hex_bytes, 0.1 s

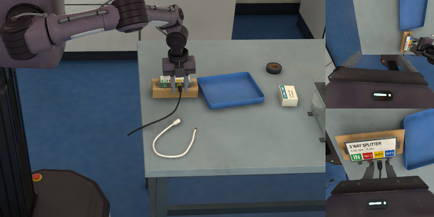R 93 1104 1556, 9 100 -1, 99 -9 7, 32. L 101 828 1819, 0 100 0, -2 0 -100, 110. Camera 1160, 2 61 79, 100 -3 0

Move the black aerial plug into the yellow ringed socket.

7F280375A800800800B4B800801800800800800000
